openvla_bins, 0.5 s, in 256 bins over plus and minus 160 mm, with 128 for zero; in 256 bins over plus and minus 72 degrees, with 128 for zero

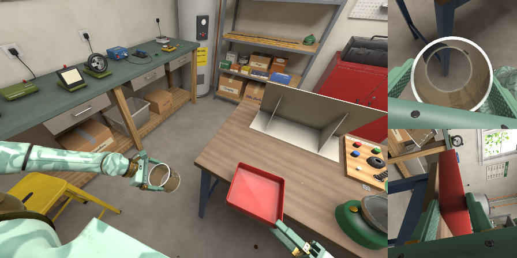R 249 296 450, -62 -54 57, -1 -72 -70, 39. L -146 200 644, 68 39 62, 14 76 -63, 103. Base. Head 21 45. Camera 1453, 0 -71 -70

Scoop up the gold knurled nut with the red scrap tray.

136 159 94 128 125 124 61 104 175 181 122 96 98 217 128 128 128 128 128
